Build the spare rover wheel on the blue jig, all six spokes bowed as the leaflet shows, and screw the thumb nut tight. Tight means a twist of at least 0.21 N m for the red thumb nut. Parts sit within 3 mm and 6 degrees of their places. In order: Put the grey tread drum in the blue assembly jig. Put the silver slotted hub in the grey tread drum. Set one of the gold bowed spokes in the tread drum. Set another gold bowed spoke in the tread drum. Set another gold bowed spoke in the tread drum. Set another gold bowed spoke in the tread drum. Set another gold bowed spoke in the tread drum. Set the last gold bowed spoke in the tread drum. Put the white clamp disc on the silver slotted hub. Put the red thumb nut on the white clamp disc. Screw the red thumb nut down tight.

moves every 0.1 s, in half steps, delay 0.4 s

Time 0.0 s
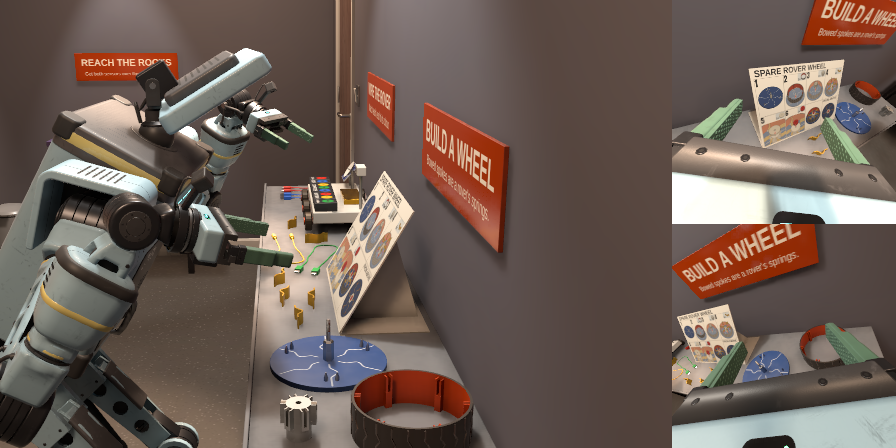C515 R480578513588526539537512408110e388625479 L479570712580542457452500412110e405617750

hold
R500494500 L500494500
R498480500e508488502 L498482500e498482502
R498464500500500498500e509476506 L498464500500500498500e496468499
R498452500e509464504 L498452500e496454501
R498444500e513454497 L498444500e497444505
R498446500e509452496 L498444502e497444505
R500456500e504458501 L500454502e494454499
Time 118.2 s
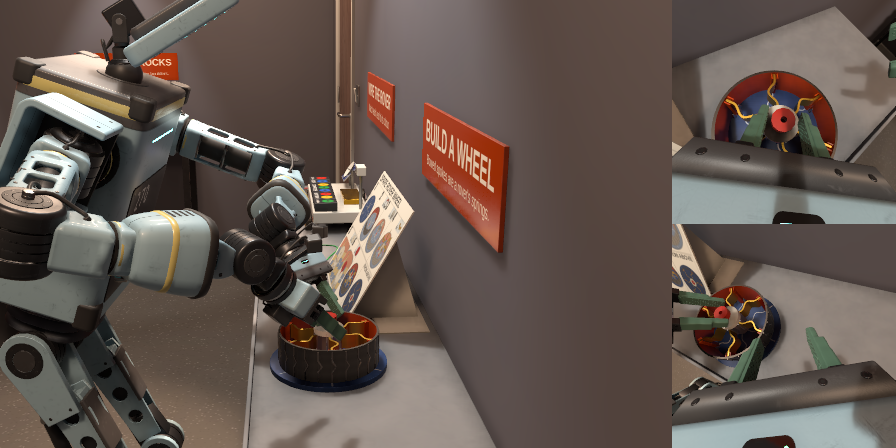C515 R498619532555570545563500423060e404559467 L500632570554570453433501425044e468582672

R498504518491486502500 L499460504
R498504526487480505500 L495450523
R499506533482476506497 L490452547
R500506539480472506500 L486468573e505476571
R497508540480470506500 L483484590500498500500e498482587
R497508540480470506500 L481494598
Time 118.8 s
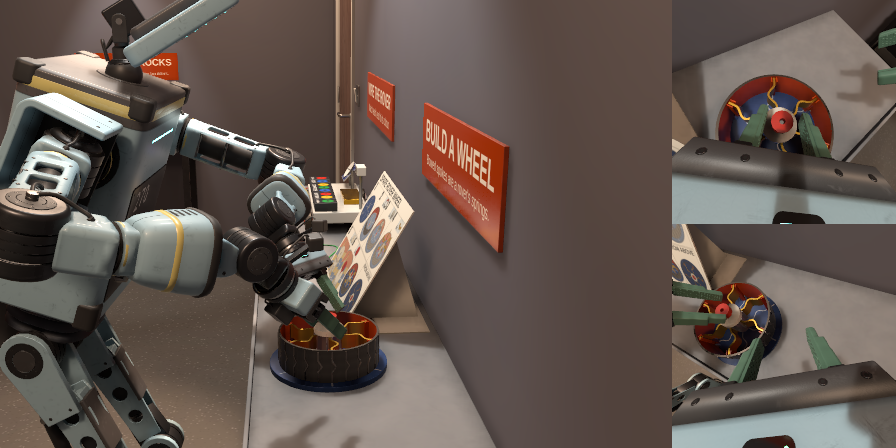C515 R498620534551573545569497427060e407561468 L500627571554570453434501425044e470579675

R498506538478470508500 L480494600
R498508536478470508500 L481496600502498502500e475490597
R500506537480470506497 L481494598e470484594
R500508539480470506500 L481496596e461484594
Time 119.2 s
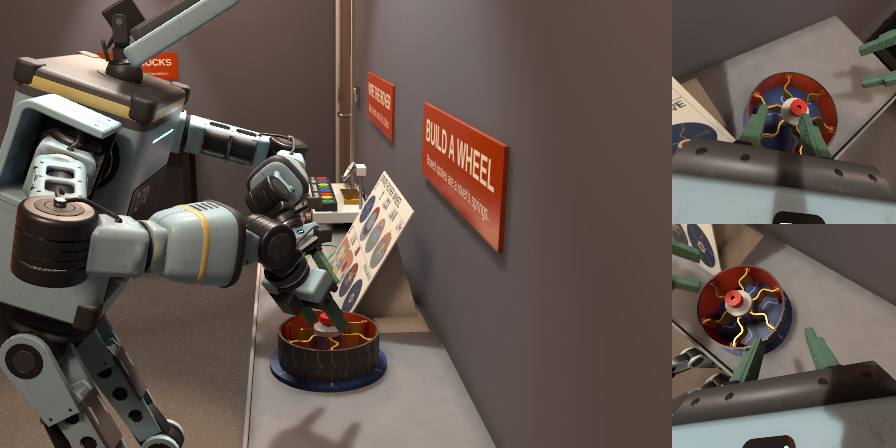C515 R498621542538581543583491444057e417564471 L496620588554570453434501425044e469575693

R498506538478472506500 L481496590e456484589
R498506536478470508500 L484496574e460486571
R501506535480470508500 L488496557500498500500e466488554
R501508535480470506500 L494500540
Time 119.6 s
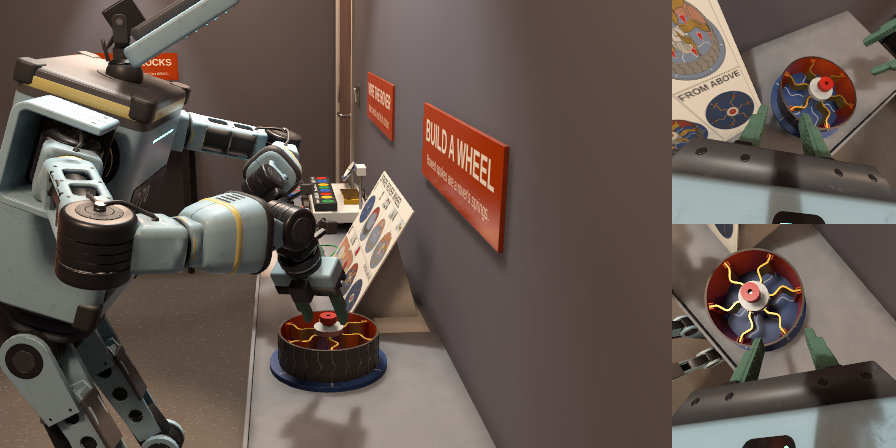C515 R497623550525589537593487466054e429566477 L492619609554570454435500424044e462572714

R501506535480470506497 L496500526
R498506536478470508500
R500504537478472506500 L499500504
R501504535480472506500e549490549
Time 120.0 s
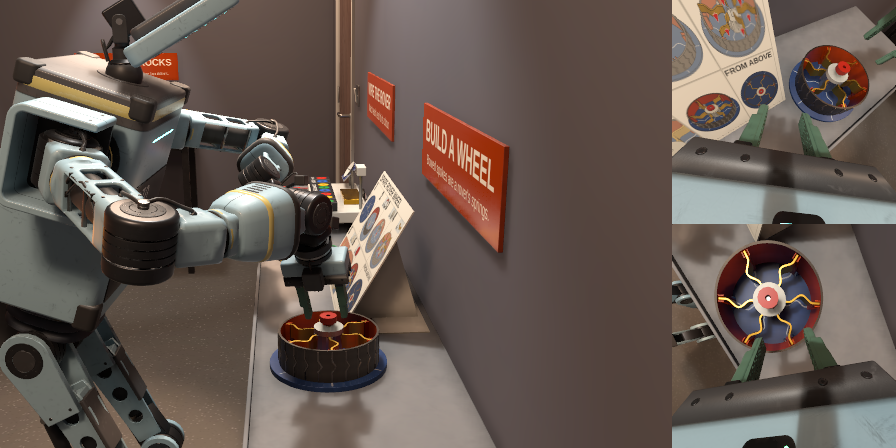C515 R497624559514595526599489490054e441567485 L488618624554570454436500424044e454570727

R501504533480472506500
R500504527483476504500
R500504520487482503500
R501502515491488504500
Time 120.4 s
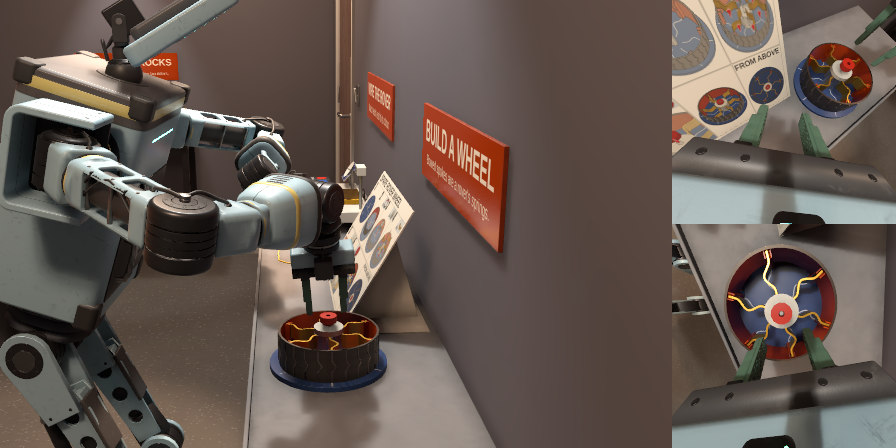C515 R497625566505599513599493514051e452566496 L488618627554571454436500424044e453570728

R502500511495492503500
hold
hold
hold
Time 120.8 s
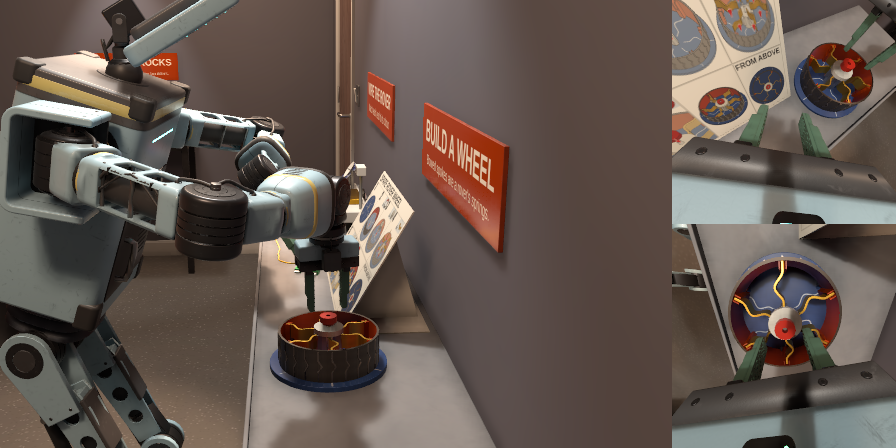C515 R497626572501600502595499530051e459565504 L488618627554571454436500424044e453570728

hold
hold
hold
hold
R500514498500500498496
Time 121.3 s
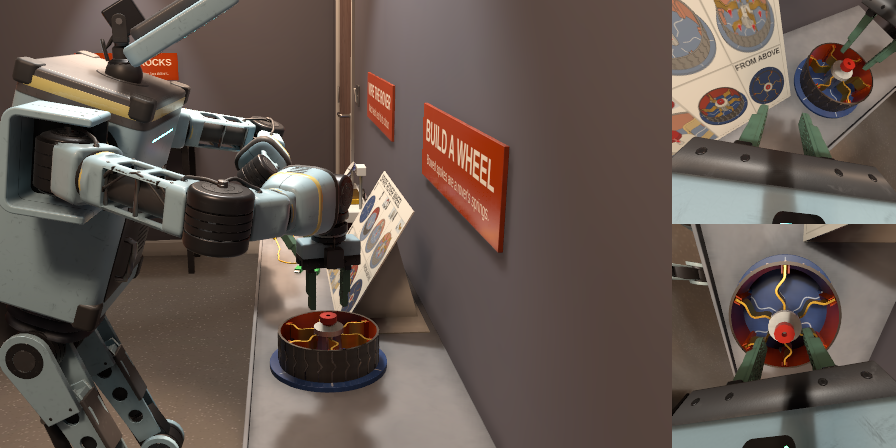C515 R497626573500600500595500533051e459565505 L488618627554571454436500424044e453570728

R500526498500500498494
R500530498
R502526500
R500524500
R500516500
R500508498
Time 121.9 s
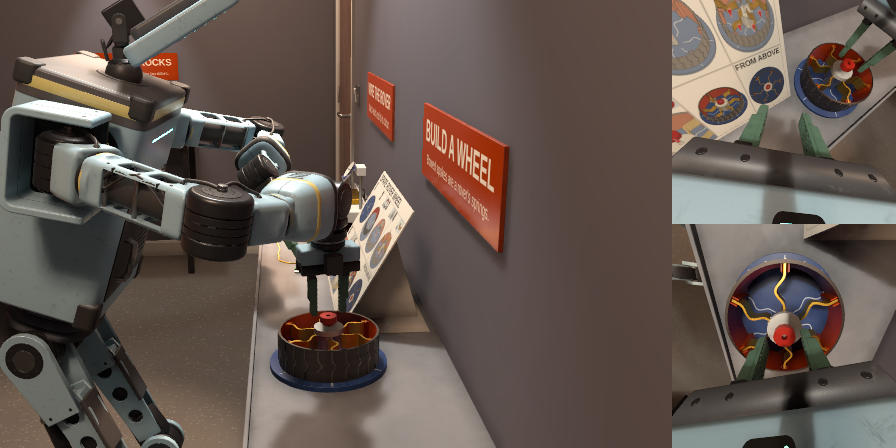C515 R497631572501600500595499533045e459567505 L488618627554571454436500424044e453570728

hold
hold
R500500500500500500460
R500500500500500500460
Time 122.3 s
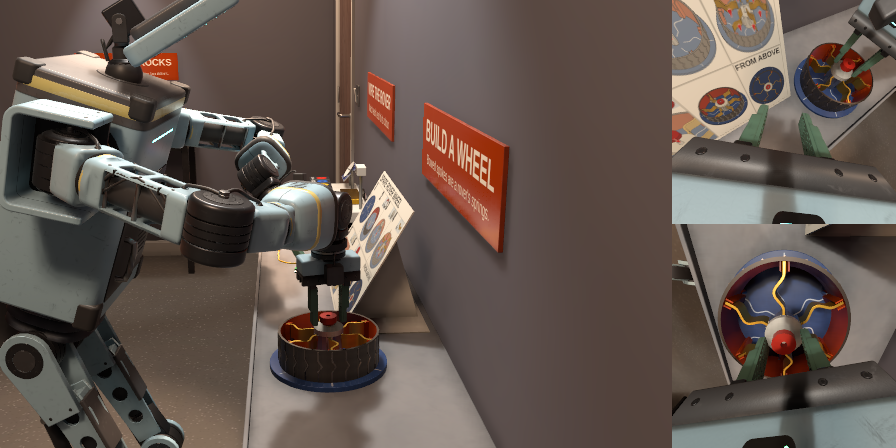C515 R497634572501600500595499533045e459569505 L488618627554571454436500424044e453570728

R500500500500500500460
R500500500500500500469
hold
hold
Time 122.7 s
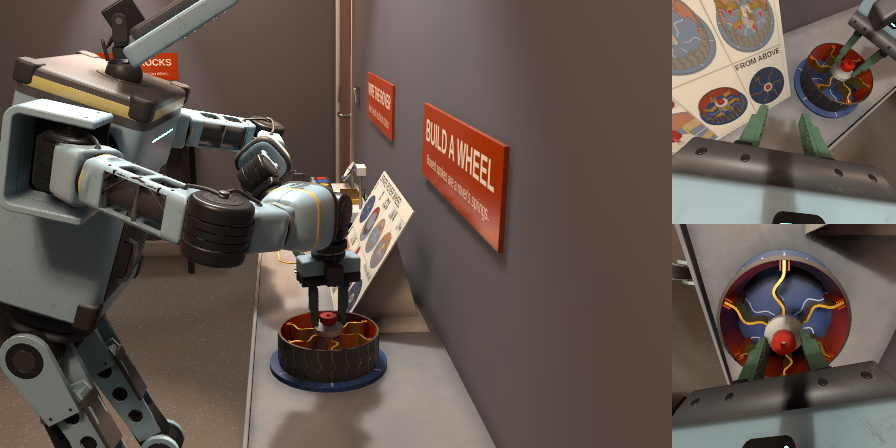C515 R497634572501600500595499533030e458569505 L488618627554571454436500424044e453570728

R500500500500546500500
R500500500500590500500
R500500500500606500500
R500500500500608500500
R500500500500610500500e498506500
R500500500500610500500
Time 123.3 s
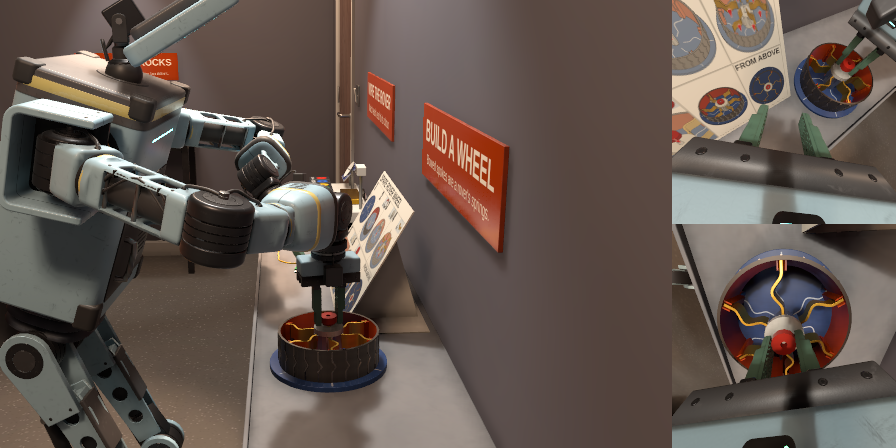C515 R497634572501600500600499510030e458570505 L488618627554571454436500424044e453570728

R502500500500608500500
R502500500500608500500
R502500500500608500500
R502500500500608500500
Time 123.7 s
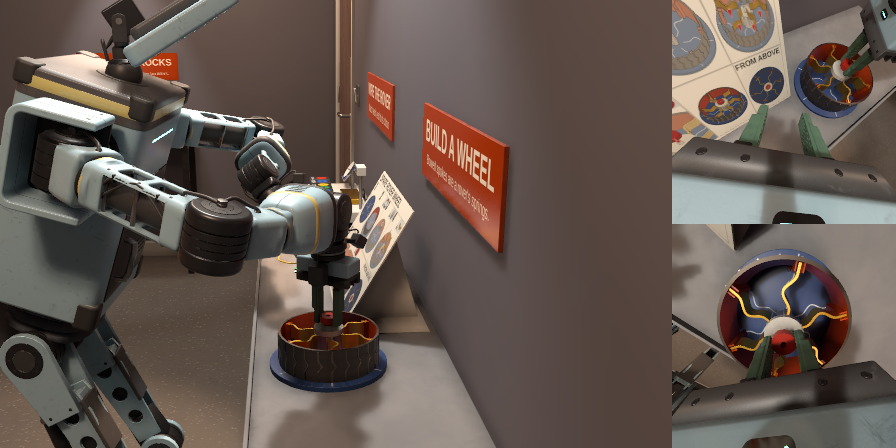C515 R497634572501600501575500434030e458572505 L488618627554571454436500424044e453570728

R502500498500608500500
R502500498500608500500e498508500
R502500498500610500500
R500500498500610500500
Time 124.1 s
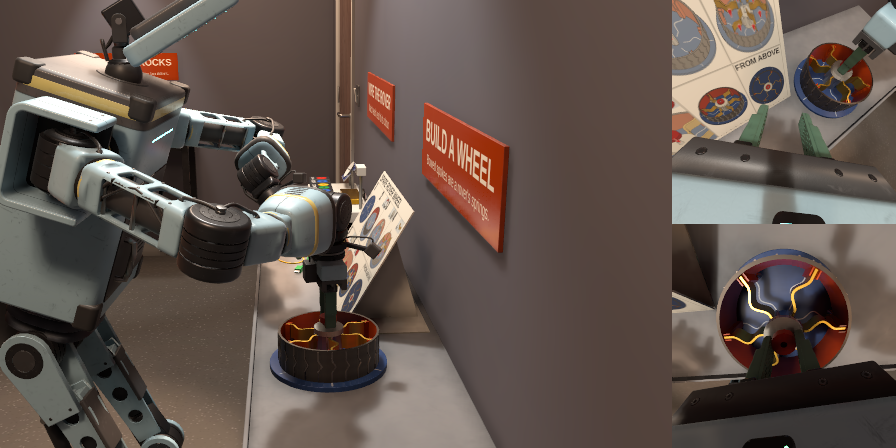C515 R497634572501600501504501400030e457575505 L488618627554571454436500424044e453570728

R500500498500608500500
R500500498500608502500
R500500498500608502500
R500500498500602500500
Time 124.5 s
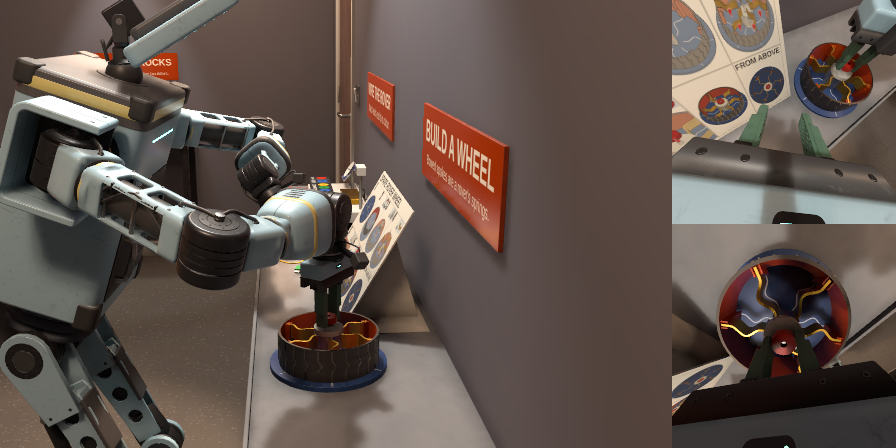C515 R497634573501600501430501429030e456578505 L488618627554571454436500424044e453570728

R500500498500564500500
hold
hold
R500500498500500502500
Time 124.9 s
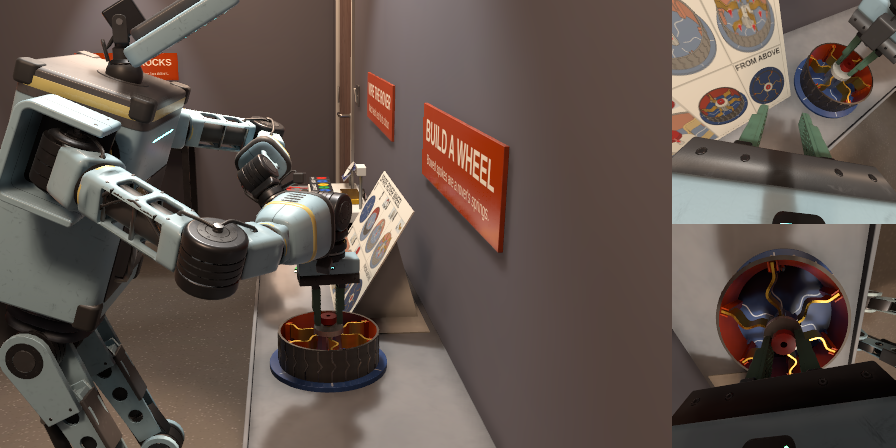C515 R497634573501600501400501501030e455582506 L488618627554571454436500424044e453570728

hold
hold
R500500498500500500511
hold
hold
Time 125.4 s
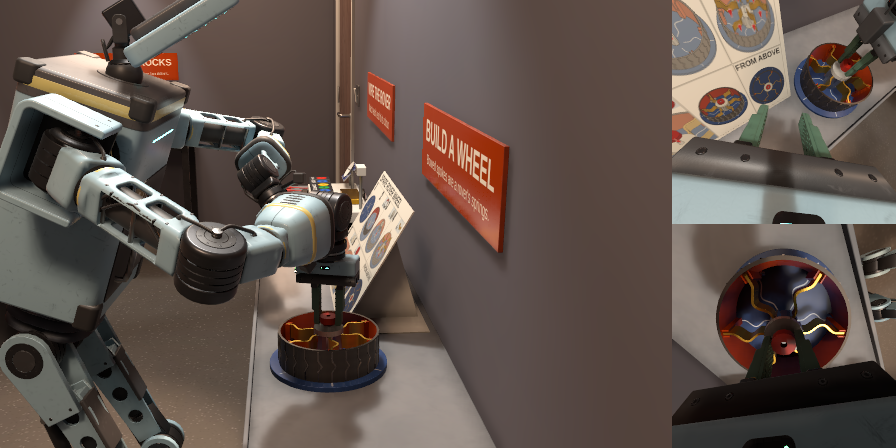C515 R497634573501600500402501520030e455582507 L488618627554571454436500424044e453570728

hold
R498500500500490500500
R498500500500454500500e503486497
R500500500500414500500
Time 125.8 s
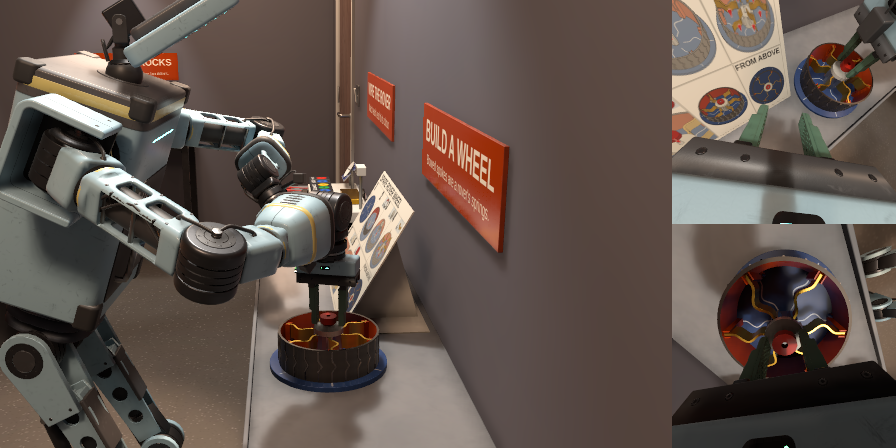C515 R497634572501600500402501521041e455582506 L488618627554571454436500424044e453570728

R502500500500394500500
R500502500500390500500
R500498500500390500500
R500498500500392500500
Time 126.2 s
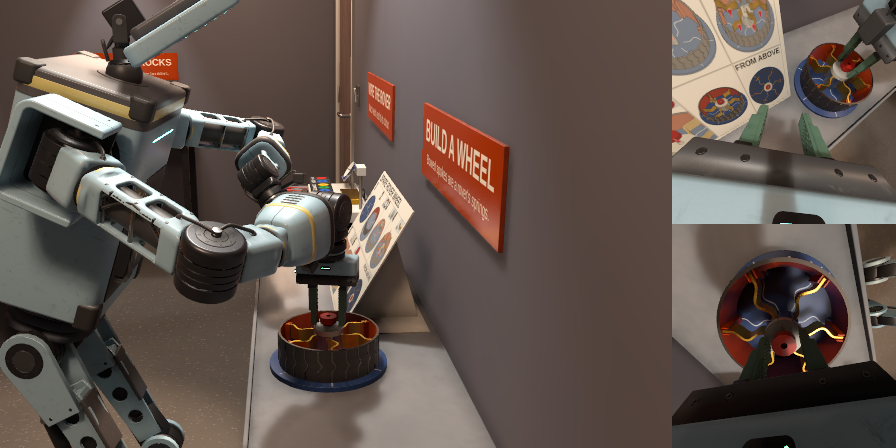C515 R497634572501600501400501497041e456580506 L488618627554570454436500424044e453570728

R500500500500392500500
R500500500500390500500e505480497
R500500500500390500500
R500500500500392500500
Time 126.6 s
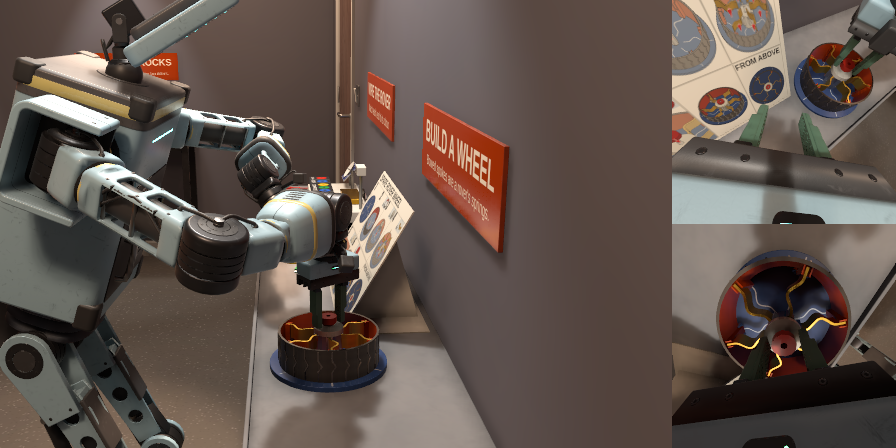C515 R497634572501600500434501424041e456577505 L488618627554571454436500424044e453570728

R500500500500392500500
R500498500502390500500
R500500500502390500500
R500500500500392500500e504484499
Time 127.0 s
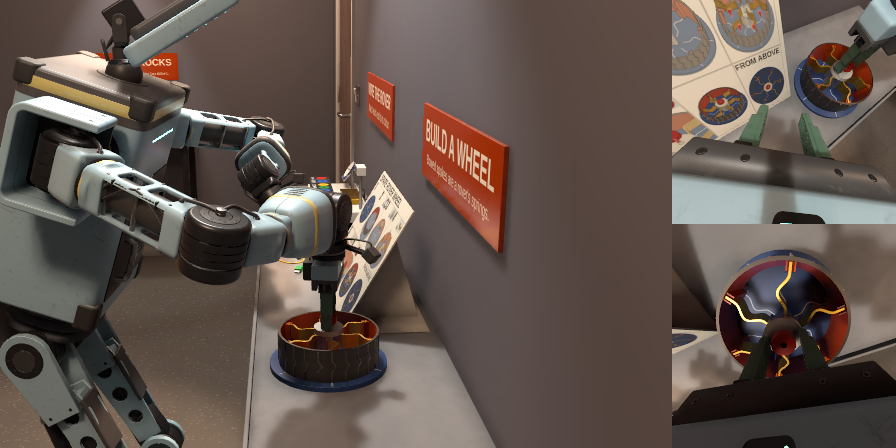C515 R497634572501600500511500401041e457574505 L488618627554571454436500424044e453570728

R500500500500392500500
R500500502500390500500
R500500500500390500500
R502498500500392498500
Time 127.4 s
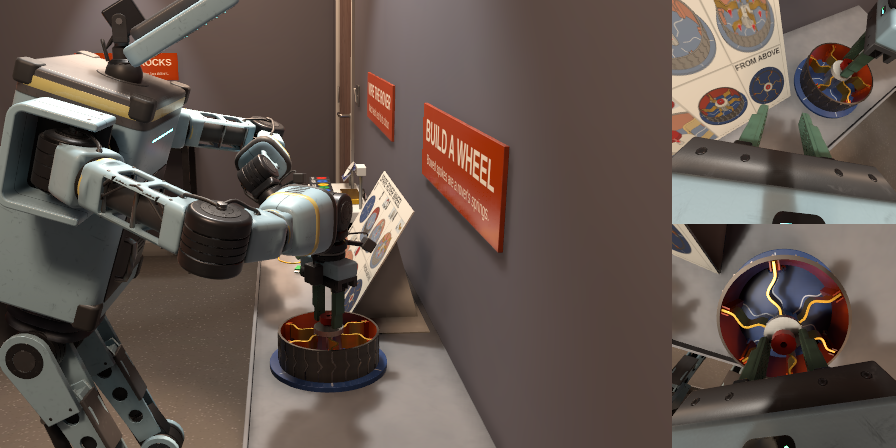C515 R497634572500600501586500448041e458571505 L488618627554571454436500424044e453570728

R500500500500392500500e502486498
R500500500500390500500
R502500500502390500500
R500500500500392500500
